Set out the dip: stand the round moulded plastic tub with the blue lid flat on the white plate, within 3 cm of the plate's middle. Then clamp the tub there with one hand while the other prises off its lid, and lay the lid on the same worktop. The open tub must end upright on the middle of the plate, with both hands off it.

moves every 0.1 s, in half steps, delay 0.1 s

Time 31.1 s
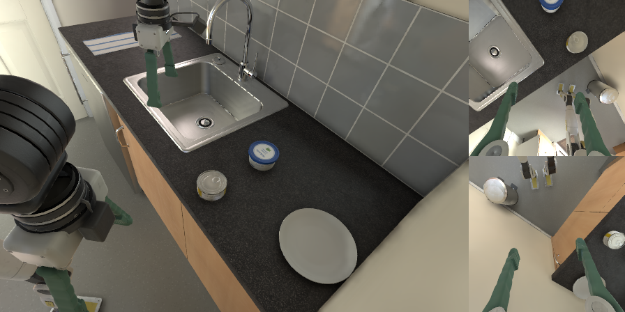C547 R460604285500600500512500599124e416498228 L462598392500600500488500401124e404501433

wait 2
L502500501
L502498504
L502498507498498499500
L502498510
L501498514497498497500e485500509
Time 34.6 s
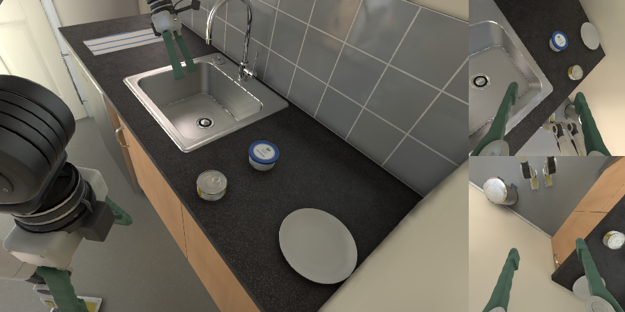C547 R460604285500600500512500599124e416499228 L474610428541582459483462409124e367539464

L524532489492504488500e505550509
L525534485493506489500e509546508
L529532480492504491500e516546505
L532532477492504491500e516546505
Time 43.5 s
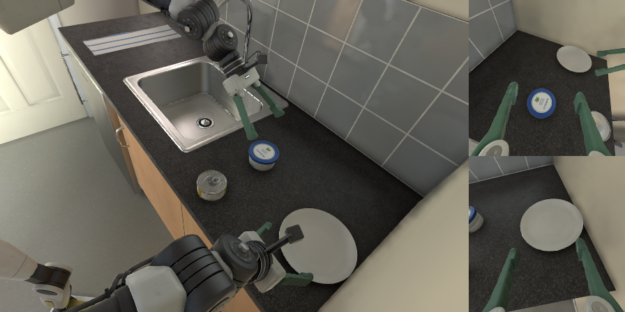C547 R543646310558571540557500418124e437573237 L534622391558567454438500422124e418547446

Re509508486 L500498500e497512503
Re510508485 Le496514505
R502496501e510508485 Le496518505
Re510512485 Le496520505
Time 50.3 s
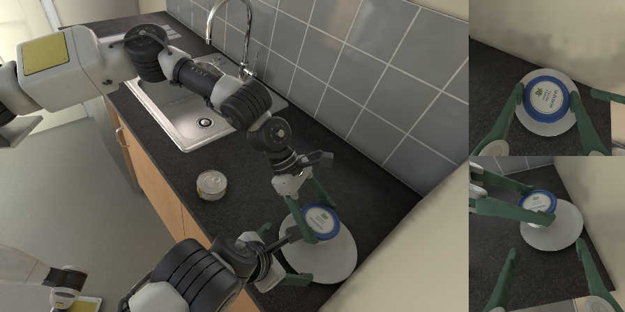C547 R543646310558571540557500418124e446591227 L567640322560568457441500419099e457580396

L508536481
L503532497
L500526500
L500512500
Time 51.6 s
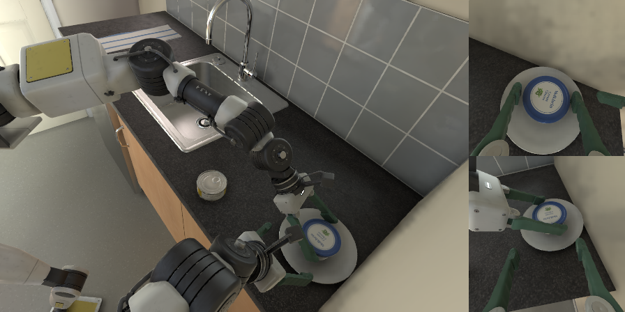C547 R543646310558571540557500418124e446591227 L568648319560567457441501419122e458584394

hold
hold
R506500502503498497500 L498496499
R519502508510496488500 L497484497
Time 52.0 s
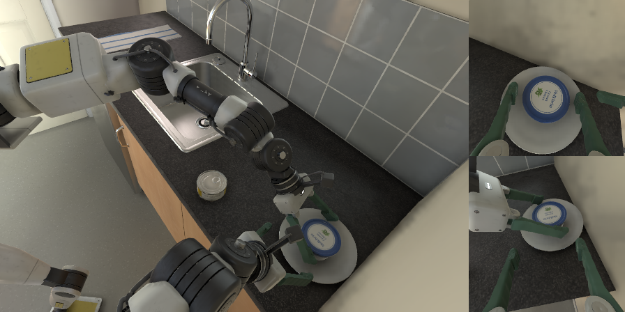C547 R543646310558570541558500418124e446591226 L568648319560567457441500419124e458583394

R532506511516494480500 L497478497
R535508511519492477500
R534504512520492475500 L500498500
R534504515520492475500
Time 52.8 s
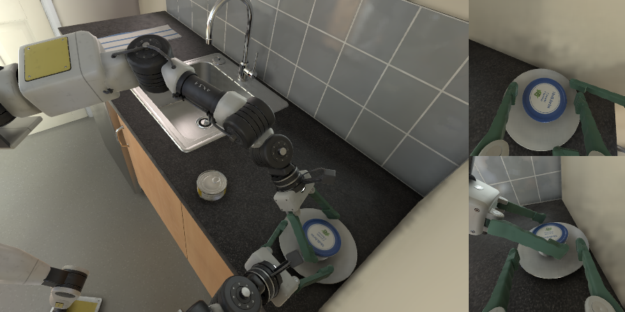C547 R557648316571536561566500424124e445611218 L567645319560567457441500419124e458582394

hold
L500500500
hold
R505502504503500497492
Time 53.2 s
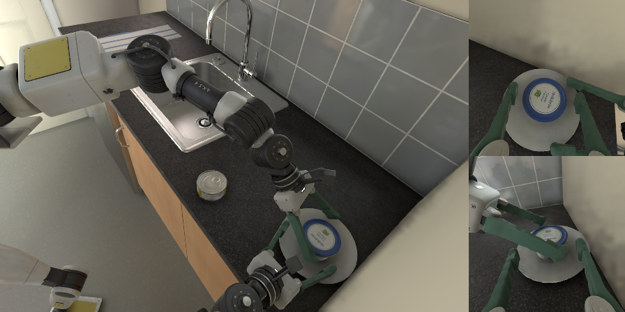C547 R558648316571533562566500425124e445613218 L567645319560567457441500419124e458582394

R520506511509498492500
R530510517512496489500
R532512521508498491500
R529512524
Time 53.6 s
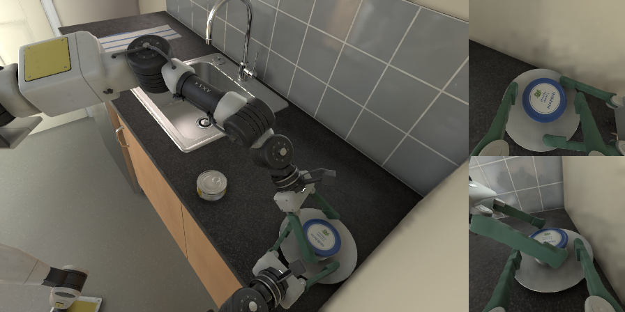C547 R563650319571525566568500426116e444618226 L567645319560567457441500419124e458582394

R528512526501500498500
R524512522501500498496 L500502500
R513510513 L500514500
R505510504 L500522500
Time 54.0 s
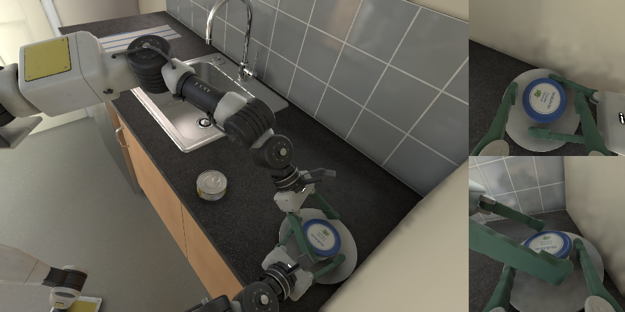C547 R568653323571524566568500427112e443619242 L567646319560567457441500419124e458583394

L500514500
hold
hold
R498500499499500502469 L500500500500500500464
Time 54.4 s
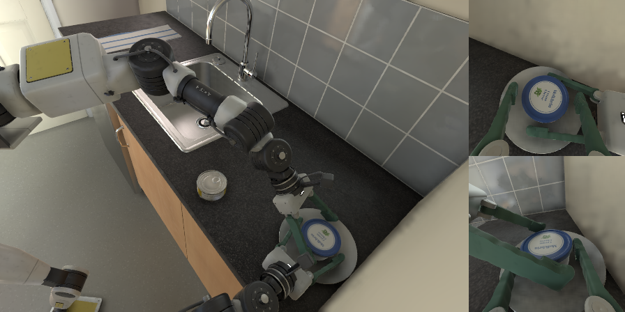C547 R568653323571524566568500427112e442619243 L567648319560567457441500419124e458584394

hold
hold
hold
hold
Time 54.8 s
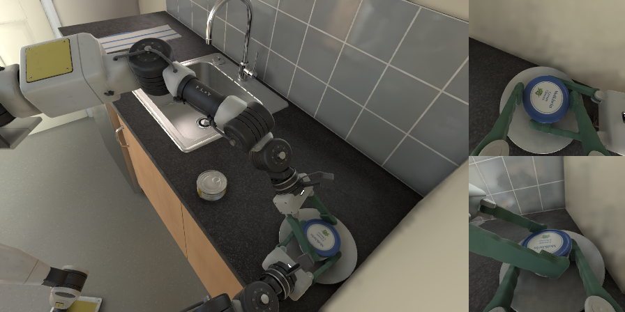C547 R568654322571525566568500426088e443619242 L568648319560567457442501419099e458584394

hold
hold
hold
R500502503500500500495 L501500496502500504500
R500504503 L503498493505500507500
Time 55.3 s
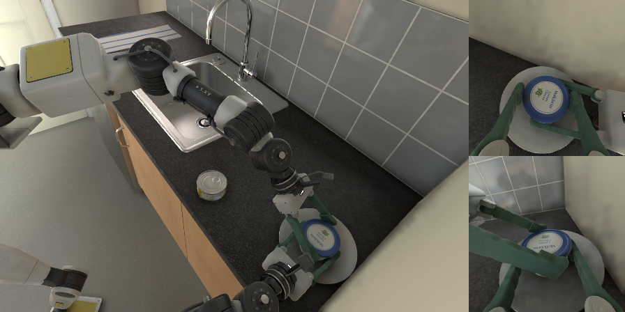C547 R568654323571525566568500426085e442619242 L567648319560567457442500419099e459584393

R500508503 L505496491505500509500
R499510504 L508494491507500511500
R497514507 L508492491507500511500
R495516506500500500506 L507488488506498508500
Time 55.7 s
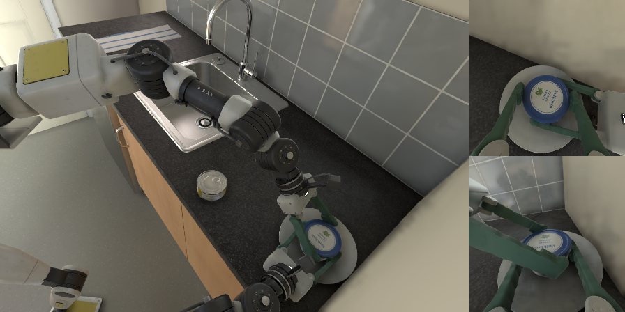C547 R568654322572524566567500426085e442619244 L568648318555574460441500419099e460582384

R494516508500498500505 L506488489505498507500
L505486491505500507500
L503484493504500508500
L503482493505500507500
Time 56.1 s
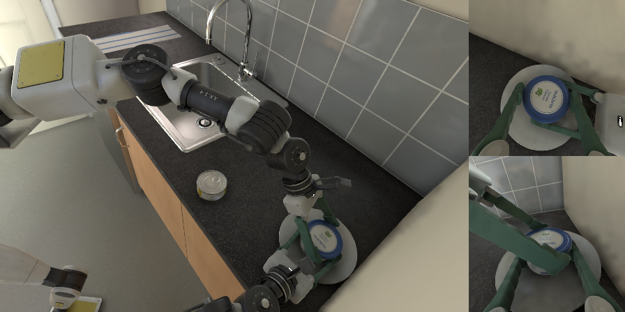C547 R569654321572523566567500426085e442620244 L569647318550579464441500419099e461580375

L501492498508500509500
L500492503506500508500
L502494501503500505500
hold
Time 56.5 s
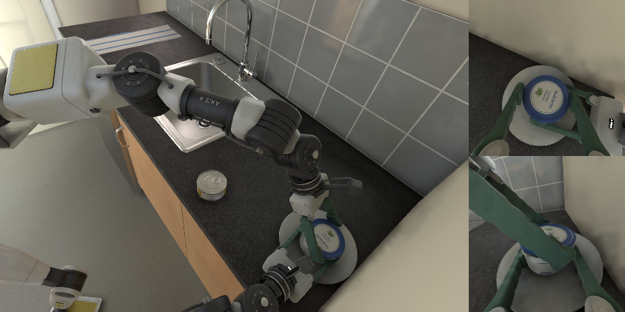C547 R568654322572523566568500426085e442620244 L568644317546583467441500419099e460579364

L502502501
hold
R497510507 L501496506
R497502507 L495478522
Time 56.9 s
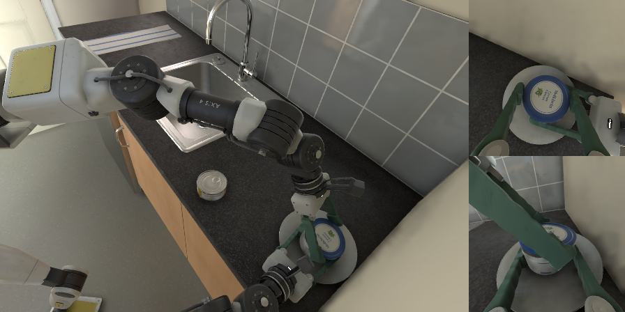C547 R568654322572523566568500426085e442620244 L568644317545583468441500419099e460579364

R497496507499500502510 L489458542500498503500
R496494505499500502509 L479460568502498504500
R497492500500500500525 L470474584505498507500
R500494497 L467490594504498508500e485472575
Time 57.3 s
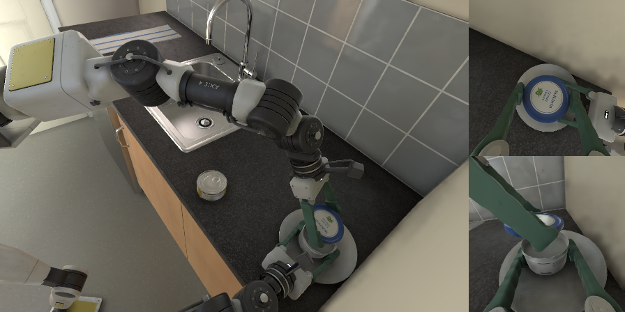C547 R568653323571524566568500426094e443619242 L565637328545584469442501418099e458572377

R502496501 L469502596504498508500e483478571
L471514595504498508500e484488567
L470522594505498509500
L471528590506498508500
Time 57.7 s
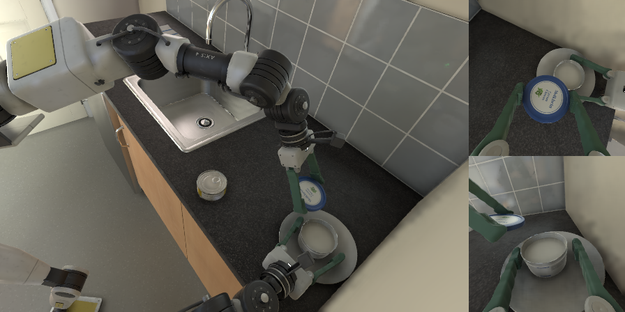C547 R568653323571524566568500426110e443619242 L559638349540587473444500417099e455569392

R498498496 L472538583505498507500
R489494488 L479538560503498505500
R480490481499500502500e508502424 L488532537
R472486474e506502417 L492526522
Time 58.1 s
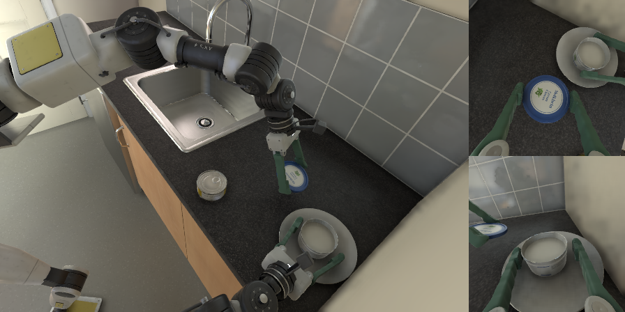C547 R566652322572524565567500426110e444619233 L554645364537590476445500417099e453571402

R469486475500500503514e504500426 L492526522
R464486478491502511500e503478436 L494532521
R457488480482506522500 L496538515
R457488480479508526500 L498534509
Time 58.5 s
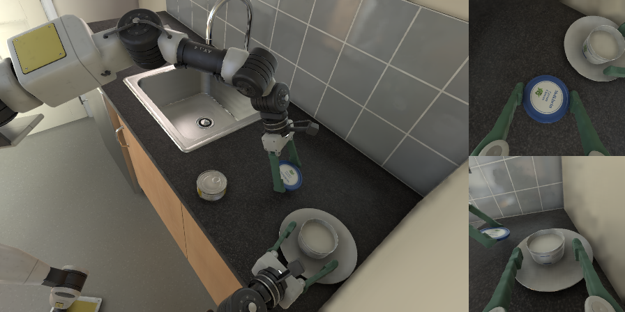C547 R559649317571531563566500425114e444615219 L553652368537590476445500417099e452575407

R458494482477508528500 L499526502
R461494484476508529500 L499516502
R460496486475508531500
R459496484475508531500
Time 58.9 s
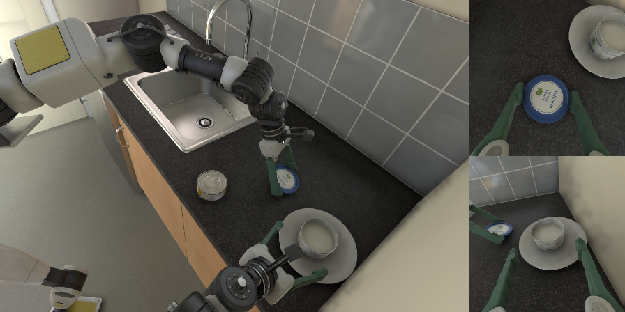C547 R550647313566554551561500421124e446602220 L552656369537590476445500417099e452577408

R459496487478508531500
R474498491485506521500
R490500497
L501500498
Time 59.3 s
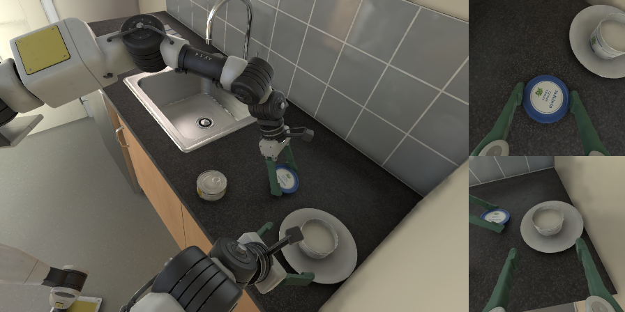C547 R543646310558571540557500418124e446594226 L552656369537590476445500417099e452577408

hold
hold
hold
L500500500500500500525
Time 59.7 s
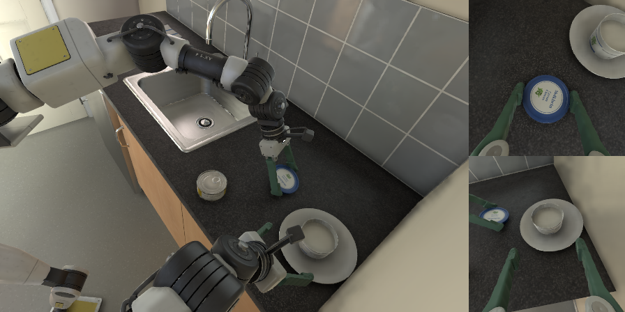C547 R543646310558571540557500418124e446593227 L553656369537590476445500417099e452577407

hold
hold
hold
hold
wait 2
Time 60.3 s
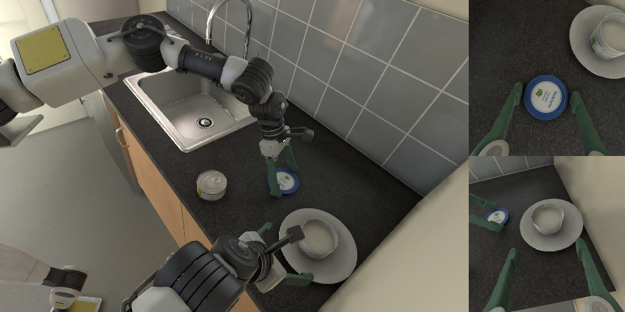C547 R543646310558571540557500418124e446593227 L553656369537590476445500417119e452577407

hold
L499490502
L496464502
L491440505498500499500
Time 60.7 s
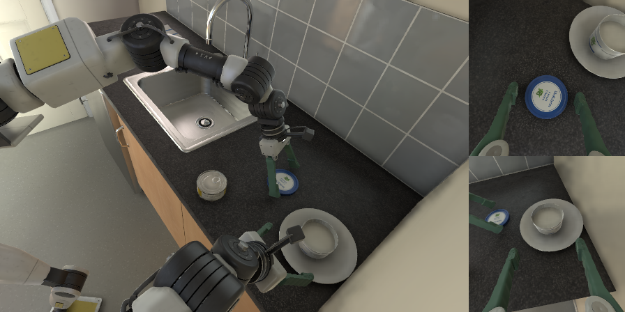C547 R543647310558571540557500418124e446593227 L552653369537590476445500416124e452575408

L481428510494500492500e467464543
L473428517491500485500e451472573
L464434525490500484500e442482584
R499500502 L467450522492502488500
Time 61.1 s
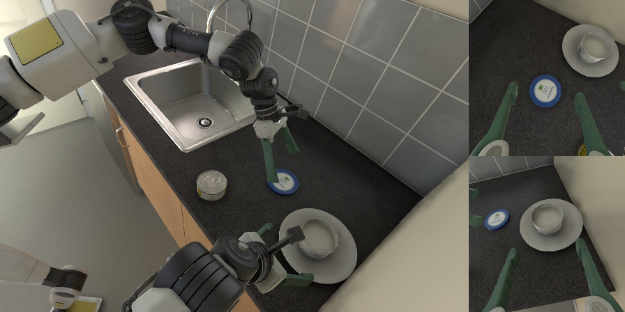C547 R543647310558571540557500418124e446594227 L547638373545585472445501416124e442569421

L484474510
L497494500498500499500
hold
hold
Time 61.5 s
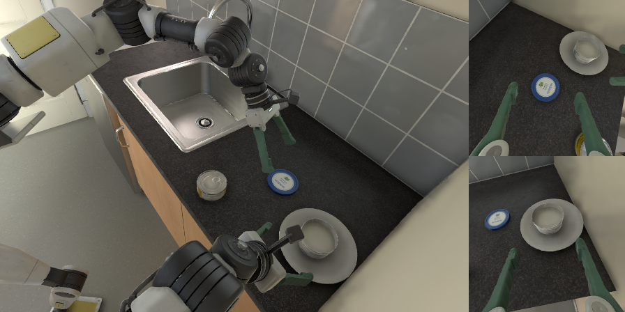C547 R543646310558571540557500418124e446594227 L545635374547583470445501417124e439569426

hold
hold
L500502500
hold
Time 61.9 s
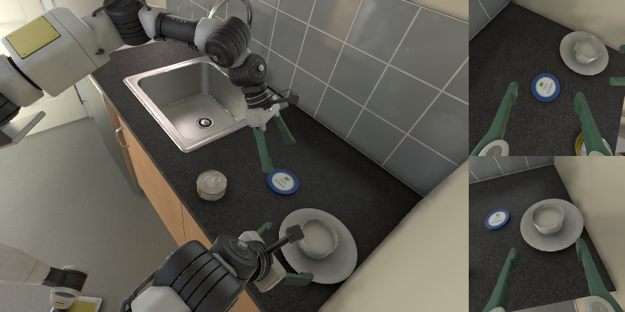C547 R543646310558571540557500418124e446594227 L545635374547583470445501417124e439569426

hold
hold
hold
hold
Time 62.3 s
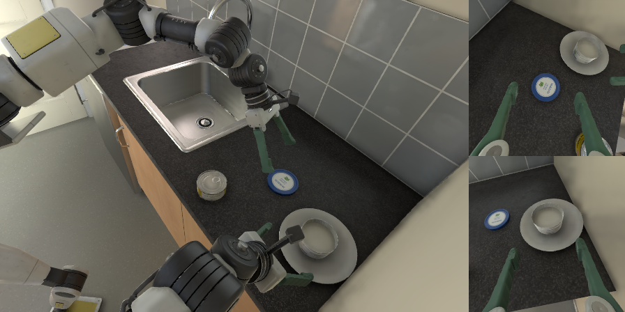C547 R543646310558571540557500418124e446594227 L544635374547583470445501417124e439569426

hold
hold
hold
hold
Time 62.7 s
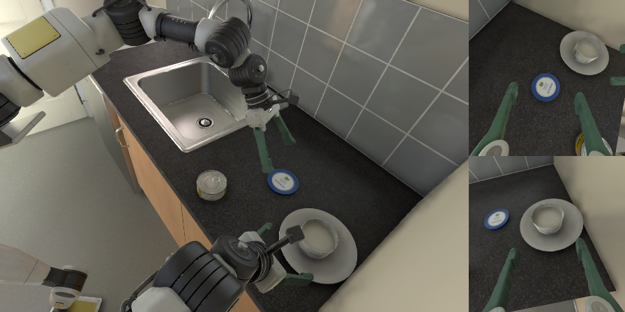C547 R543646310558571540557500418124e446594227 L545635374547583470445501417124e439569426

done
